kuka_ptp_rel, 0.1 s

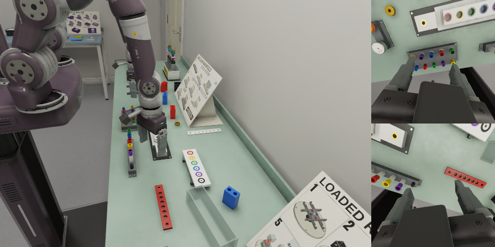R joints 13 26 29 114 2 11 -43, 359 -255 961, 0 1 -100, 47 -88 -1, 86. L joints -3 25 28 113 0 14 -25, 375 170 972, 0 0 -100, -47 -88 0, 72. Torso joints 816. Base. Camera 241 -871 1436, 31 79 -53, 94 -34 4

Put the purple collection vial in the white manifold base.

R: PTP_REL {A1 2.38, A2 1.65, A3 -0.69, A4 -2.07, A5 0.36, A6 1.08, A7 -6.54}
L: PTP_REL {A1 0.52, A2 0.40, A3 0.57, A4 0.04, A5 0.76, A6 -1.28, A7 -5.31}
L: GRIP(67.0)
